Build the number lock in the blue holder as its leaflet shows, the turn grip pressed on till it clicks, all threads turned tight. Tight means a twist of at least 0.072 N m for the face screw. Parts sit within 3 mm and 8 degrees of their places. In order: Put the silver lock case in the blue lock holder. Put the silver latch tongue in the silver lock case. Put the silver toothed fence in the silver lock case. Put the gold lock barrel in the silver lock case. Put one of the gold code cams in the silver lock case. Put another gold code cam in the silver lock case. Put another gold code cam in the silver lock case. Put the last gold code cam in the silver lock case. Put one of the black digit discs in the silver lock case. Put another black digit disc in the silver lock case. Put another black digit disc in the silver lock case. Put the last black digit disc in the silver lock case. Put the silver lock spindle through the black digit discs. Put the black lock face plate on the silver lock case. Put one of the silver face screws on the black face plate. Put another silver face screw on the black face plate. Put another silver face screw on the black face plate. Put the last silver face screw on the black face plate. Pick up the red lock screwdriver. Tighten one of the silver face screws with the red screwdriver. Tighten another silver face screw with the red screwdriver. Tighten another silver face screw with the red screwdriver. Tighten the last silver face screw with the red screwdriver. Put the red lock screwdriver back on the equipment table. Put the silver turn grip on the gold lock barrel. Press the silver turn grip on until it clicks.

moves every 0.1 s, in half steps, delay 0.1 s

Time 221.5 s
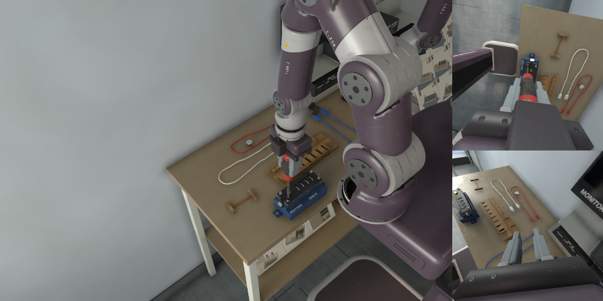C547 R577684482427567510485470594026e623580455 L521688399500600500453500588030e531562386

L501504498497622501500
L501504498497622501500
L501504498500622500500
L501504496500622500500
L501504496498624499500
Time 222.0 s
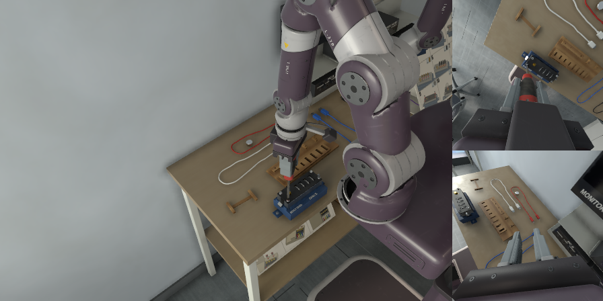C547 R577684482427567510485470594026e623580455 L521688399500600500558500582030e531562386

L501504496497622501500
L501504496497622501500
L499504496500622500500
L499504496498622499500
L499504497498622499500
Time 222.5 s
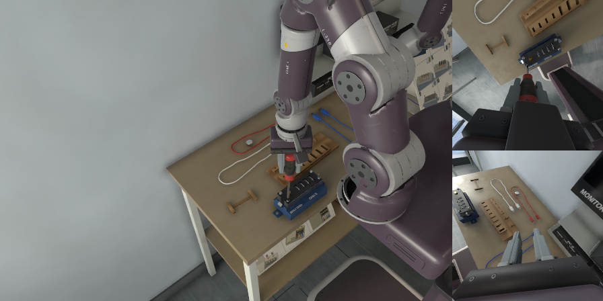C547 R577684482427567510485470594026e623580455 L522688399500600500599500484030e531562387

L499504497499622502500
L499504496500622500500
L499504497500622500500
L499502497500614500500
L499496497500572500500
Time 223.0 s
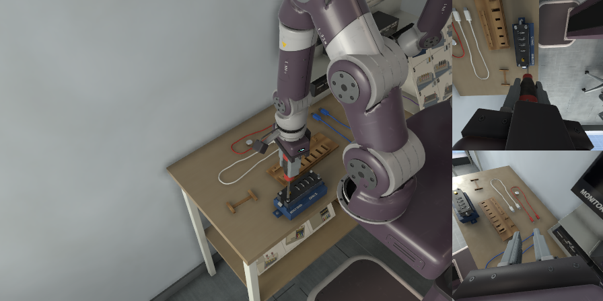C547 R577684482427567510485470594026e623580455 L521688399500600500530500405030e530562388

L501490496500520500500
L501488496500458500500
L501494496500408500500
L501498498500386500500
L503498499500382500500
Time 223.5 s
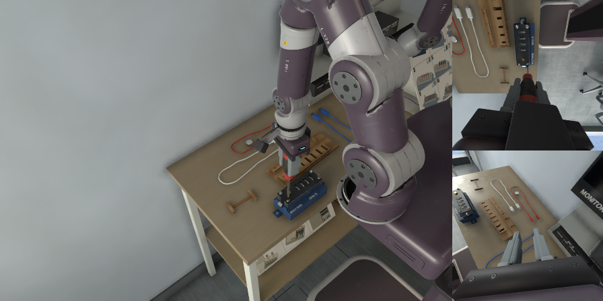C547 R577684482427567510485470594026e623580455 L521686398500600500552500415030e531561386

L503498499502380501500
L500498500503380499500
L501498498501378498500
L501498498501380498500
L503500499500380500500
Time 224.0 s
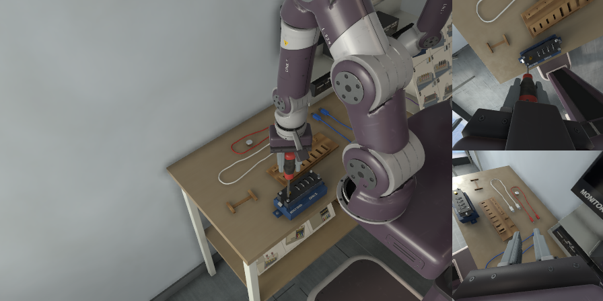C547 R577684482427567510485470594026e623580455 L521686398500600500600500509030e531561386

L503500499500380500500
L501498498502380501500
L500498500502380501500
L501498498503380499500
L501498498503380499500
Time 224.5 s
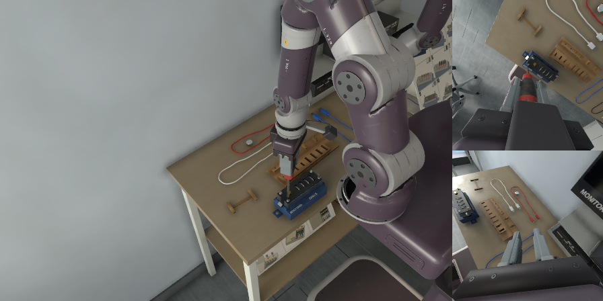C547 R577684482427567510485470594026e623580455 L521686399500600500536500593030e532561386

L501498498500380500500
L501498498500382500500
L501498498502380501500
L499498497503380499500
L499498497503380499500
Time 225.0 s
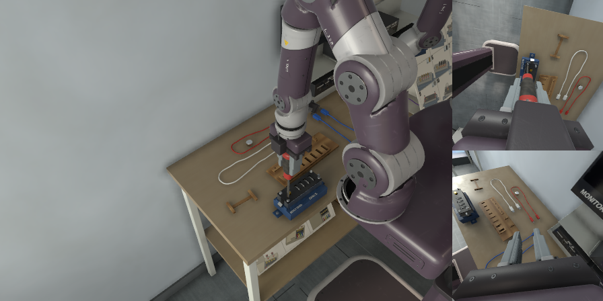C547 R577684482427567510485470594026e623580455 L521686399500600500432500574030e532561386

L501498498500380500500
L501500496500380500500
L501504498500388500500
L501508498502430501500
L501510498502474501500
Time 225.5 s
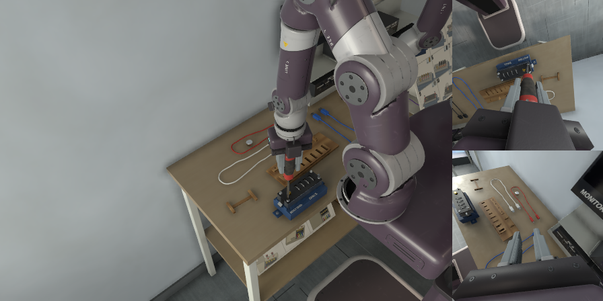C547 R577684482427567510485470594026e623580455 L521687399500600500402500478030e531561386

hold
L501504498500500500500
hold
hold
L499504497500534500500e503504497
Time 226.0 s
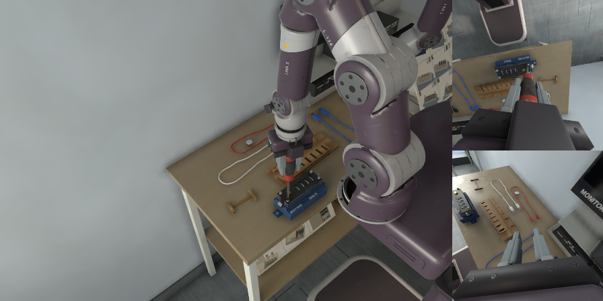C547 R577684482427567510485470594026e623580455 L521688399500600500404500473030e531562386

L501502498500568500500
L501504498499584502500
L501504498499586502500
L501504498500584500500
L501504498500584500500
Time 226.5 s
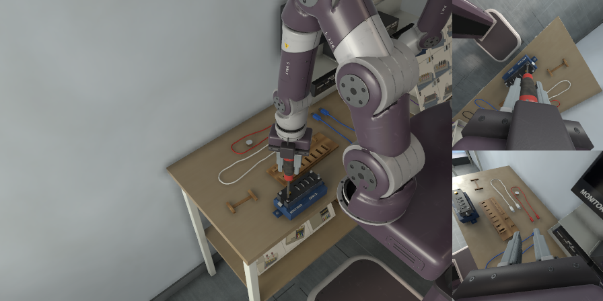C547 R577684481427567510485470594026e623580455 L521688399500600500406500535030e532563386

L501504498500584500500
L501504498500584500500
L501504498500584500500
L501504498500584500500
L501504498499584502500
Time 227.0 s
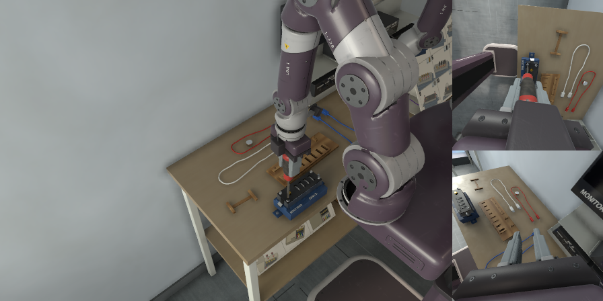C547 R577684482427567510485470594026e623580455 L521688399500600500456500590030e531562386

L501504498499584502500
L501504498500584500500
L501504498498584499500
L501504498500584500500
L501504496500584500500
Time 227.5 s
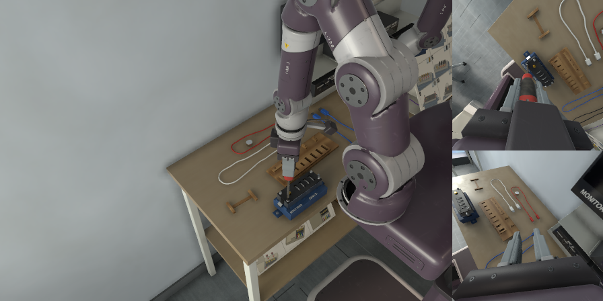C547 R577684482427567510485470594026e623580455 L522688399499600500530500595030e532562386

L501504496500584500500
L501504498498586499500
L501504498498586499500
L499504497500580500500
L501500498500482500500
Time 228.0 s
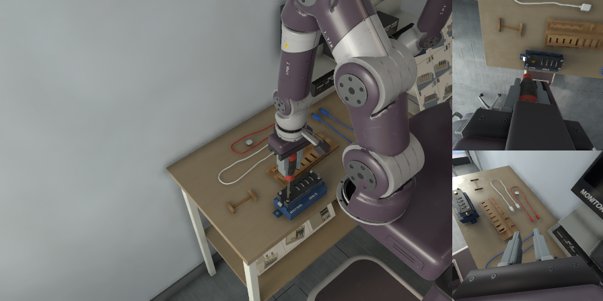C547 R577684482427567510485470594026e623580455 L522688399500600500587500548030e531562386

hold
L501500498500478500500
hold
hold
L501502498500518500500
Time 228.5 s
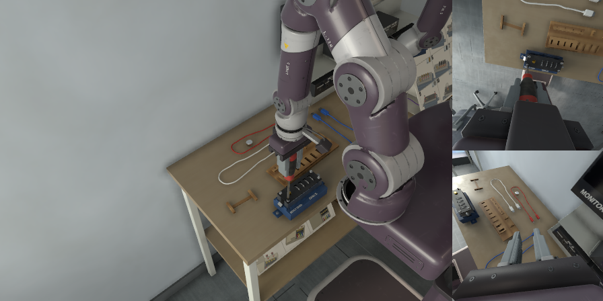C547 R577684482427567510485470594026e623580455 L522688399500600500579500561030e531562386

L501502498500532500500
L501504498502532501500
L501504498502524501500
L500504500500514500500
hold
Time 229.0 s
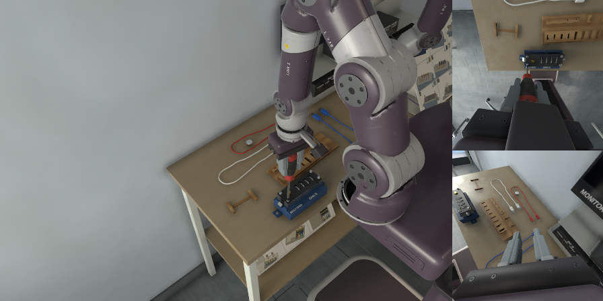C547 R577684481427567510485470594026e623580455 L522688399500600500590500543030e531562386

hold
hold
L499502497500510500500
L499502497500518500500
L499502497500514500500
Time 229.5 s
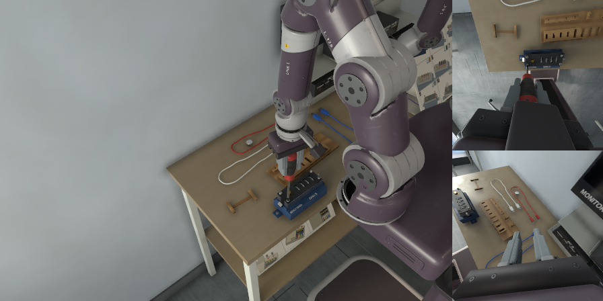C547 R577684482427567510485470594026e623580455 L522688399500600500592500539030e531562386

hold
hold
L501502498500490500500
L501500498500480500500
L501494498502484501500
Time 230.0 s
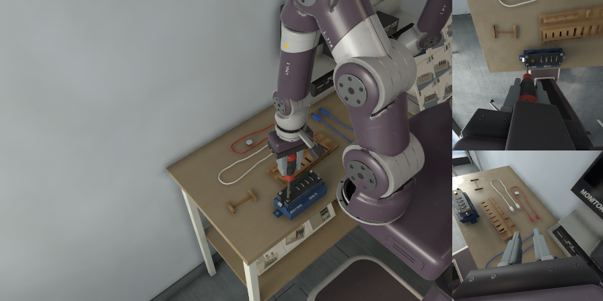C547 R577684482427567510485470594026e623580455 L522688399500600500592500540030e531562386

L501486498
L501478498
L503478497500498500500
L504486501500488500500
L508494507498474499500
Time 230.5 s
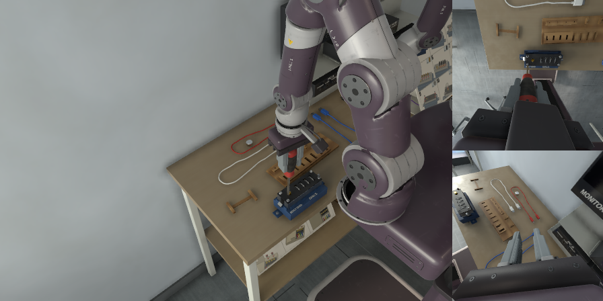C547 R577684482427567510485470594026e623580455 L522684399500600501589500546030e534560383

L515498518500450500500
L521498524501426498500
L527496531503408499500
L530496534503400499500
L530498534503396499500
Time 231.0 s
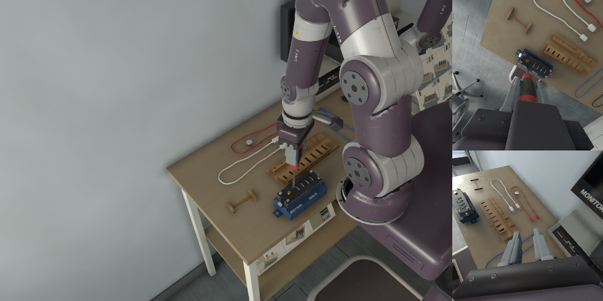C547 R576684482427567510485470594026e623580455 L526684405499600500546501589030e537560385

L530498534503394499500
L531498532503396499500
L529496533503396499500
L529496533503396497500
L527496531503398497500
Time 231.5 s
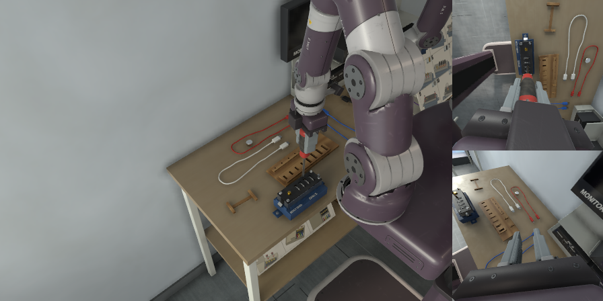C547 R577684482427567510485470594026e623580455 L534683415499600500453500588030e543561390

L523498525501408498500
L517498517501420498500
L511498510503428499500
L506498506502438501500
L511502510500460500500
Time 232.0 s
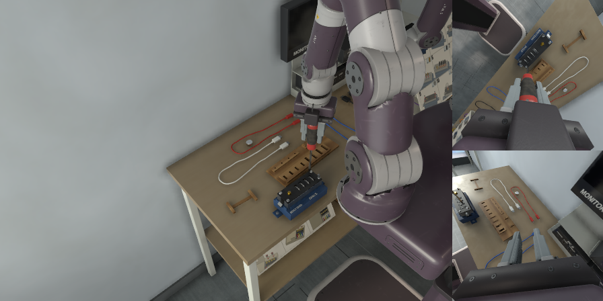C547 R577684482427567510485470594026e623580455 L538683420500600500405500530030e546562392

L517506517
L512506513
L505504504
hold
hold
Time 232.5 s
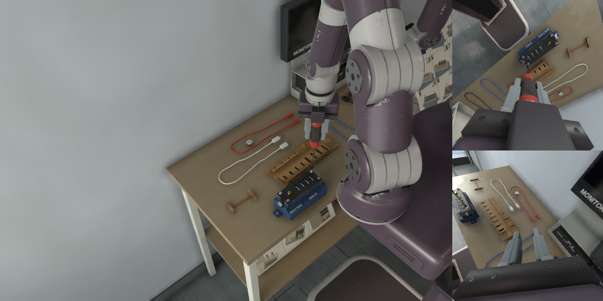C547 R577684482427567510485470594026e623580455 L541685423500600500402500519030e547563395

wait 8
L499498497
hold
hold
hold
L499502497500548500500
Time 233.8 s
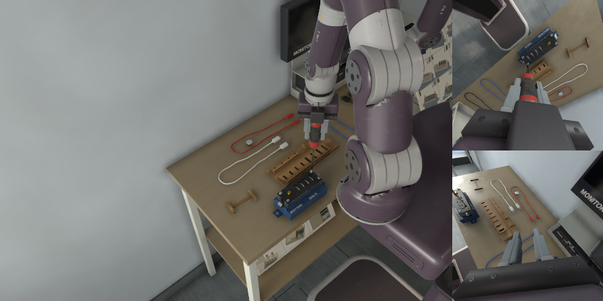C547 R577684482427567510485470594026e623580455 L541685423500600500402500519030e547563395

L497508497500596500500
L497508497500616500500
L499506497500618500500
L501504496499620502500
L501502496499620502500
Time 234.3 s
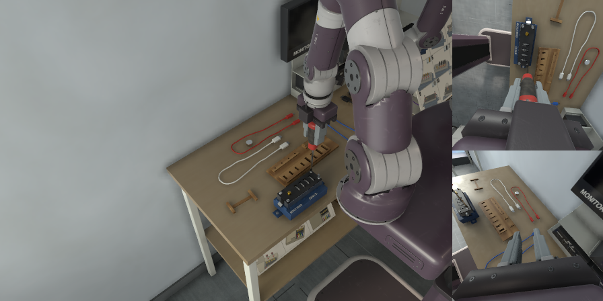C547 R577684482427567510485470594026e623580455 L540687423500600500453500588030e546565397

L501502496500620500500
L499502496500620500500
L499502496499620502500
L499502496499620502500
L499502497499620502500
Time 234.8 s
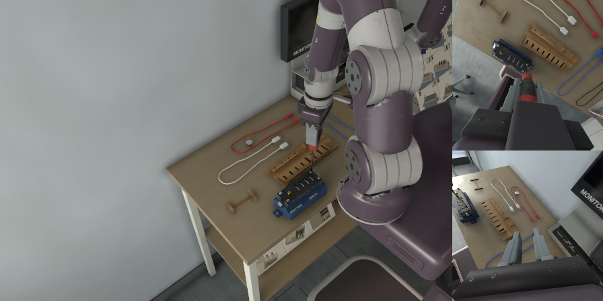C547 R577684482427567510485470594026e623580455 L540687423500600501559499581030e546565397

L499502497499620502500
L499502496499620502500
L499500496499620502500
L498500495499620502500
L497500497499618502500
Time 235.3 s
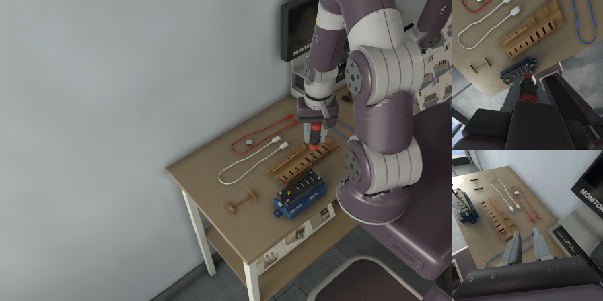C547 R577684482427567510485470594026e623580455 L540687423501600500599499483030e546565397

L497500497499618504500
L499500497501620504500
L499500497501620503500
L496500499499620502500
L496500499499620502500
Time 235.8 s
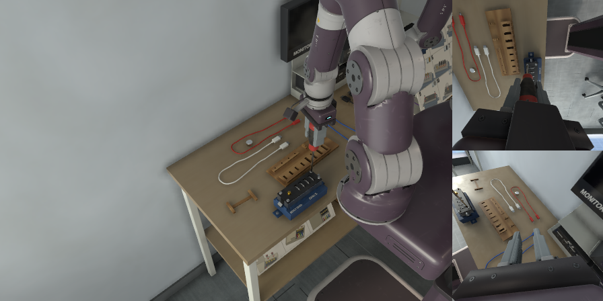C547 R577684482427567510485470594026e623580455 L540687423500600500529500404030e546565397

L499498497501612503500
L499492497501572503500
L499486497501518503500
L499488497500456500500
L501494496501406498500
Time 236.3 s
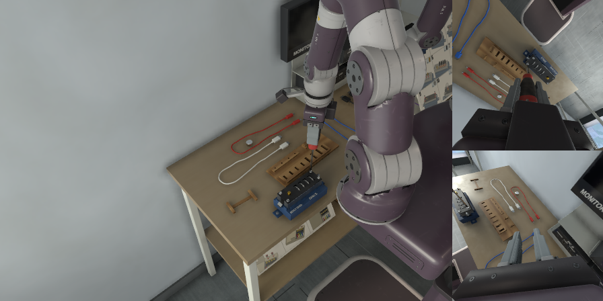C547 R577684482427567510485470594026e623580455 L540686423500600500471500404030e546564395

L501498498501384498500
L501498496500380500500
L501498496500380500500e501498504
L501498498500380500500
L501498498501380498500
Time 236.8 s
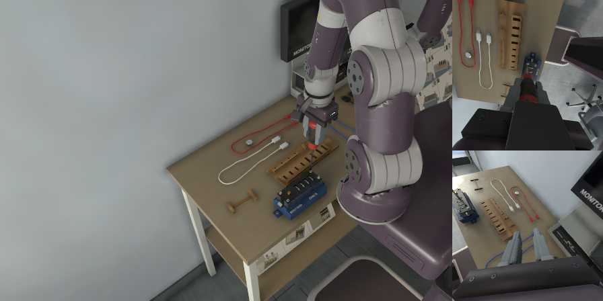C547 R577684482427567510485470594026e623580455 L540686423500600500570500429030e546564395

L501498496501382498500
L501498498503380499500
L503498499500380500500
L503498499500380500500
L501498498501380498500
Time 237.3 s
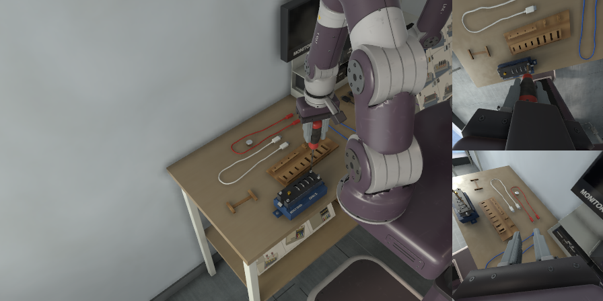C547 R577684482427567510485470594026e623580455 L540686423500600500595500531030e547564395

L501498498503380499500
L501498498503380499500
L501498498501380498500
L499498497501380498500
L499498497500380500500
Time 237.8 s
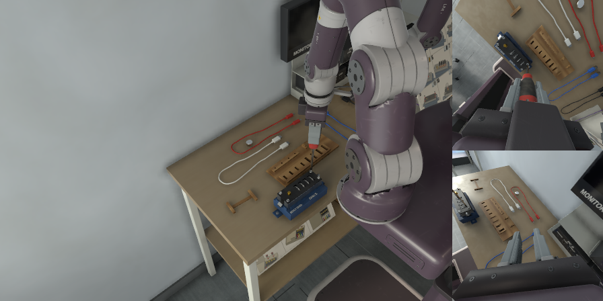C547 R577684482427567510485470594026e623580455 L540686423500600500515500599030e547564395

L501498498500380500500
L501498498502380501500
L499498497503380499500
L499500497501382498500
L499504497500388500500
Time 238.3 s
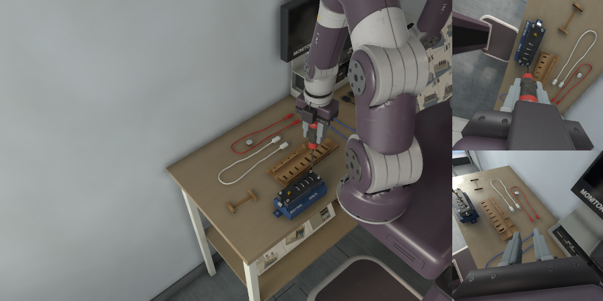C547 R577684482427567510485470594026e623580455 L540686423500600500418500557030e547564395

L499508497500428500500
L501510498
hold
hold
hold
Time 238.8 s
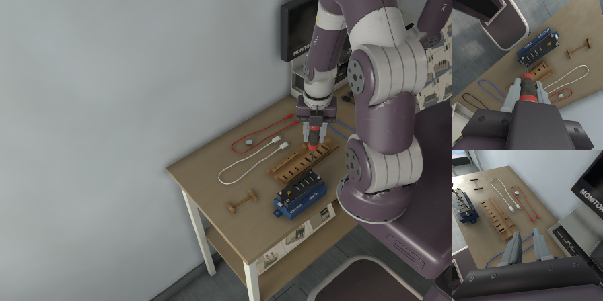C547 R577684482427567510485470594026e623580455 L540687423500600500402500518030e546565396

L501500498502550501500
L501500498500598500500
L501500498499618502500
L501500498499620502500
L501500496500620500500
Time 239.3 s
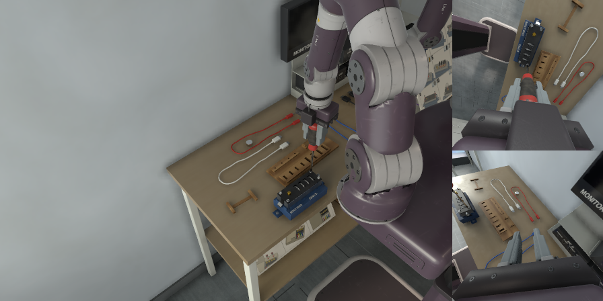C547 R577684482427567510485470594026e623580455 L540687423500600500435500576030e546566396

L499500496500620500500
L499500496500618500500
L501500498499618502500
L501500498499620502500
L499500496499620502500
